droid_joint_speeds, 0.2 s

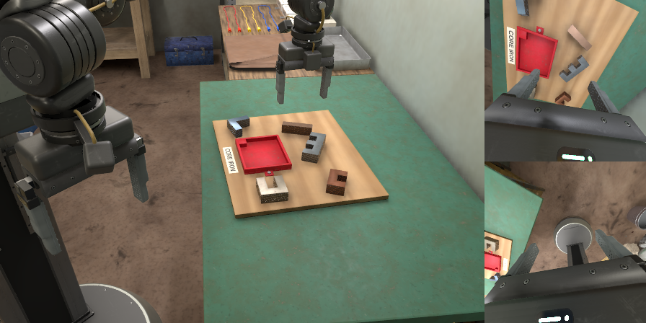R joints 138 -9 -131 103 -32 37 -157, 456 8 253, 0 0 -100, 0 -100 0, 110. L joints -9 109 -4 113 -70 13 84, 345 580 162, 0 -1 -100, 53 85 0, 94. Torso joints 734. Base. Camera 839 -145 599, -56 59 -58, 73 68 -1

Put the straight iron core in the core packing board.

[0.00, 0.00, 0.00, 0.00, 0.00, 0.00, 0.00, 0.00, 0.41, -0.18, -0.64, -0.14, 0.05, -0.19, -0.96, 0.15, 0.000, 0.000, 0.000, 0.00]
